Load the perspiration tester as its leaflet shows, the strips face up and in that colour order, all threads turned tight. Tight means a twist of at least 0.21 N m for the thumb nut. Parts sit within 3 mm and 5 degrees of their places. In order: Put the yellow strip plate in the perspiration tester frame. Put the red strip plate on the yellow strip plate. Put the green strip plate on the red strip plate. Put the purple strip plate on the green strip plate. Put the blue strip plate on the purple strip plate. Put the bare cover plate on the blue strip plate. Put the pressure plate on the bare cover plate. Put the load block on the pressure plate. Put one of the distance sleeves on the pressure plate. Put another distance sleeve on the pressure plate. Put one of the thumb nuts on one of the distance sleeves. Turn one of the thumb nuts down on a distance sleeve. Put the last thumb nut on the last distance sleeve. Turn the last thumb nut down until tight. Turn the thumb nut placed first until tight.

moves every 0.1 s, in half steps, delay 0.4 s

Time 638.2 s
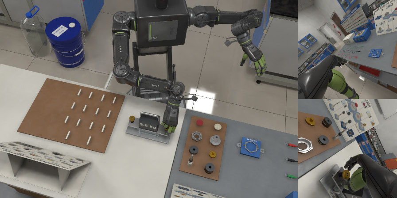C557 R529859436472596499505500400036t514521624i524572625m506572626r490540564l478540557e468815490 L635816500516597480441525577096t515512623i521394624m504394625r487393622l472396602e653807586

R495498502501466498500
R495498502499474497500
R497498503
R497498501500498500500
hold
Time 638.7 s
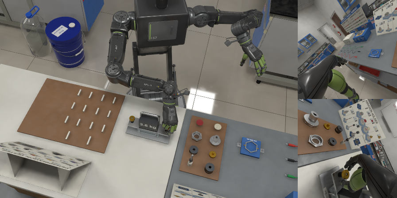C557 R529859436474596491536501407036t514521624i524572625m506572626r490540566l479539560e459815490 L635816499516597480441525577096t515512623i521394624m504394625r487393622l472396602e653807586

R499496502
Rt501505500i500495500m500494500
hold
Rt500505500i500495500m500494500
Rt500505500i500495500m500494500
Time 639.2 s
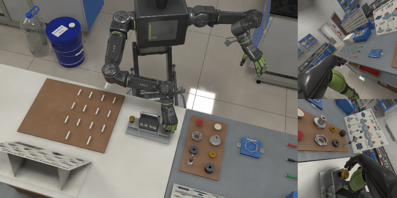C557 R528860436476596488547501412036t514521624i524572625m506572626r490540566l479539560e455815490 L635816499516597480441525577096t515512623i521394624m504394625r487393622l472396602e653807586

Rt500499500i500495500m500494500
Rt500499500i499500500m500494500
Rt501510498i499496499m500496498
Rt502528491i498489496m499490494r500500498l500501498
Rt503533488i498485495m499487493r500500497l501500497
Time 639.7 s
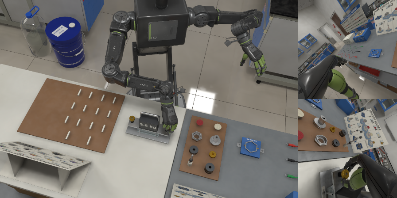C557 R528859436476596488547501412025t515525625i524566626m506565626r490540566l479539560e455815490 L635816500516597480441525577096t515512623i521394624m504394625r487393622l472396602e653807586

Rl501500497
R499498502500508500500i498485495m499486494r500500497l501500497
R500498500500520500500r500500497
R502498501500530500500l500500498
R502498501500534500500t505532488i498484495m500485493r500500497l500500498
R502498501500534500500t507536485i497482494m500484492l500500498e537494497
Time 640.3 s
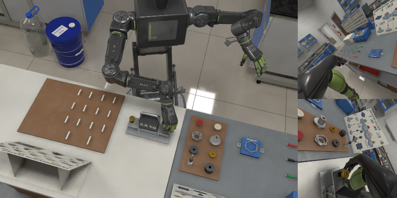C557 R528859436476596488546501411021t515528624i523565625m506562625r490540563l479539557e456815490 L635816500516597480441525577096t515512623i521394624m504394625r487393622l472396602e653807586

R502496501500534500500t509539482i497481493m500482491r500501497l500501498
R502496501500534500500t511541481
R504496502500534500500i497481493l500501499
R504496502500536500500t514541481m500482491r499501499l500501499
R504496502500536500500
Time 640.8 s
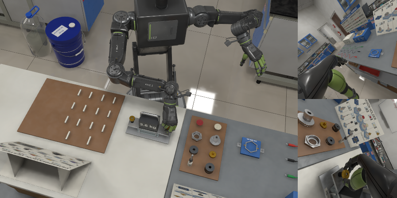C557 R529860436473596495523501403019t510528624i524563625m505562625r491540559l479539553e462815490 L635816499516597480441525577096t515512623i521394624m504394625r487393622l472396602e653807586

R505496502500526500500
R505496502502512501500t516541480r500502499l500501499
hold
hold
R505496502500500500500t513532488i496486495m500486494
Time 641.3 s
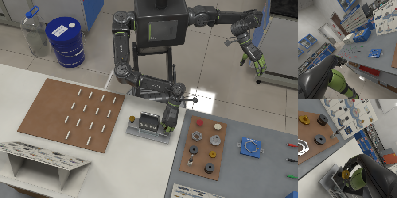C557 R528860436473596503491500400018t508528624i526562625m505561625r490541557l479541552e472815490 L635816499516597480441525577096t515512623i521394624m504394625r487393622l472396602e653807586

Rt504511497i498495498m500495498
Rt500499500i500501500m500501500r500499500
Rt500497500i501503500m500503500
Rt501496499i501505500m500504499
Rt505493500i500510500m500509499r500500503l500499501
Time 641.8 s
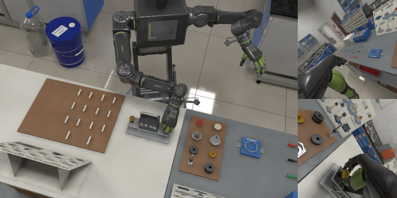C557 R528860436472596504486501401018t509528624i525562625m505562625r490543556l478542551e474814490 L635816499516597480441525577096t515512623i521394624m504394625r487393622l472396602e653807586

Rt506495500i499507500m501508499r500499504l501498505
Rt505498501i498504501r500498507l500498504
R495498502500498500500m501501500r500499505l501499506
R497498503500486500500t501502500m500498500r500500504l500499504
R496498505500474500500m500498501r500500502l501499504
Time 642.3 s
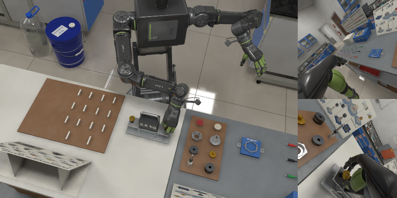C557 R530859436472596505486501401030t509523624i526568625m505568625r490542557l478542551e475814490 L635816500516597480441525577096t515512623i521394624m504394625r487393622l472396602e653807586

R494498504500468500500r500500502l500500502
R495498502501466498500r500500502e461496498
R497498503499466497500
R497498503498466499500
R496498505500466500500
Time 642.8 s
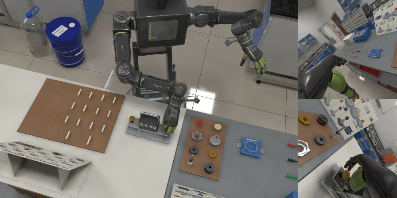C557 R529859436472596502496501400036t514521624i524572626m506572625r490541564l479539558e472815490 L635816500516597480441525577096t515512623i521394624m504394625r487393622l472396602e653807586

R495498502500466500500
R495498502501468498500
R495498502501470498500
R495498502500480500500
hold
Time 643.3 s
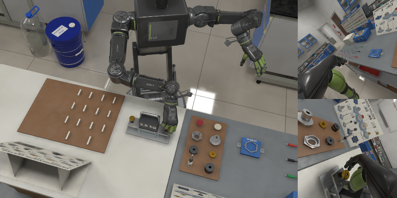C557 R529859436473596493527501404035t514522624i524572626m506572626r490541566l479539560e461814490 L635816499516597480441525577096t515512623i521394624m504394625r487393622l472396602e653807586

hold
Rt501504501i500494500m500494500
hold
Rt500504500i500493499m500494499
Rt500506500i500493500m500494500
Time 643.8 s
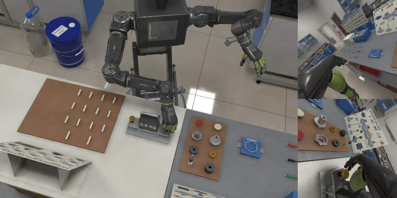C557 R528859436475596488547501412035t514522624i524572626m506572626r490541566l479539560e455815490 L635816499516597480441525577096t515512623i521394624m504394625r487393622l472396602e653807586

Rt500501500m500495500
Ri499500500m500495500
Rt501517495i498492497m500494497r500500499l500500499
Rt503533488i497484494m499488493r500500497l500500497
R498498504500502500500t504535486i498483494m499487493l501500497
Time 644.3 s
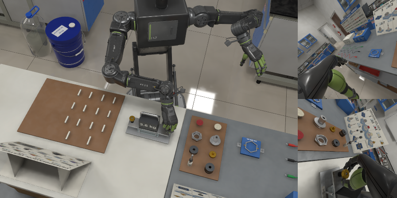C557 R528859436475596488547501412024t515525625i525565626m506564626r490541566l479539560e455815490 L635816499516597480441525577096t515512623i521394624m504394625r487393622l472396602e653807586

R499496502500514500500t504530489m499488495r500500497
R502496501500526500500m500489495r500500497l501501498
R502496501500532500500t506531488i496483494m500488494l501500498
R502496501500534500500r500500497l500500498e535490496
R502496501500536500500t509535485i496482493m500486493l500500498
R502494501500534500500t511539482i497480492m499484492r499500497l500500498
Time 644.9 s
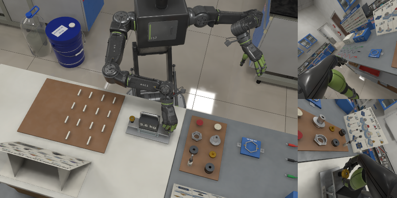C557 R528860436475596489543501410020t513528624i525564626m505562625r490541563l479539557e457815490 L635816499516597480441525577096t515512623i521394624m504394625r487393622l472396602e653807586

R504494502500534500500t512541481i497479492m499483492l500501498
R504496502500534500500r500501498l500501498
R505494502500536500500t513540481
R505494502500532500500
R505494502500520500500t515541481r499501499l500501499
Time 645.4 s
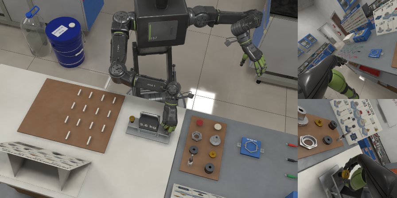C557 R528860436473596497514501401019t510528624i524563625m506562624r490540559l479540553e465814489 L635816499516597480441525577096t515512623i521394624m504394625r487393622l472396602e653807586

hold
hold
Rt514541480m500481490r500501499
Rt511532488i496485494m500486493
Rt504512497i498495498m499495498
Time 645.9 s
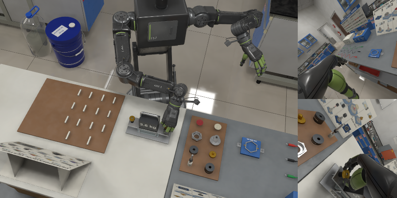C557 R529860436472596504487501401019t510528624i525562625m505563625r490541557l478541551e474814490 L635816499516597480441525577096t515512623i521394624m504394625r487393622l472396602e653807586

Rt499499500i500501500m499501500r500499500
Rt500497500i500503500m499503500
Rt501495500i501505500m500504500
Rt503492500i500509500m500508500r500499502l500499504
Rt504495500i499506500m501508499r500499506l500499503
Rt503499500m501504499r500499505l501498505
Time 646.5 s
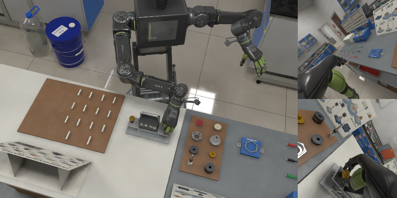C557 R529859436472596505486501401022t510527624i525564625m505564625r490542556l478542551e474814490 L635816499516597480441525577096t515512623i521394624m504394625r487393622l472396602e653807586

R497498501500498500500m501500500l500500503
R497498501500486500500t501502500i499500500r500501504l500500503
R495498502500474500500l500500502
R494500504498468499500m500499500
R496498505498466499500r500500502l500500501
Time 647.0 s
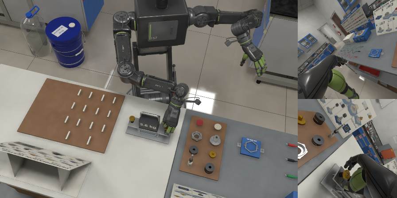C557 R530859436473596505486501401037t514520624i525572625m506574625r490540561l478540555e475814490 L635816500516597480441525577096t515512623i521394624m504394625r487393622l472396602e653807586

R496498505500466500500l500500501
R497498503501466498500r500499501
R495498502501466498500e467498500
R495496502500466500500
R495496502500468500500l501499501
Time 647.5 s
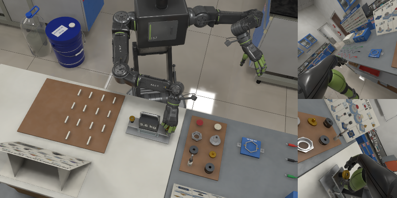C557 R529859436472596498508500400035t514522624i524572625m507572625r490541565l478540558e467815490 L635816500516597480441525577096t515512623i521394624m504394625r487393622l472396602e653807586

R495498502501470498500
R495498502499480497500
hold
R499498502500500500500
hold
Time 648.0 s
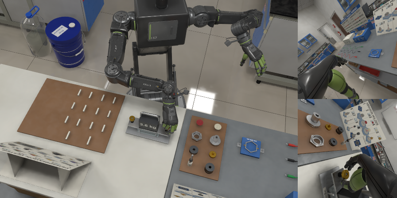C557 R529859436474596490539501408035t515522624i524572625m507572625r490540566l478540559e458815490 L635816499516597480441525577096t515512623i521394624m504394625r487393622l472396602e653807586

hold
Rt500505500i500496500m500495500
hold
Ri500496500m500495500
Rt500499500i500496500m500495500
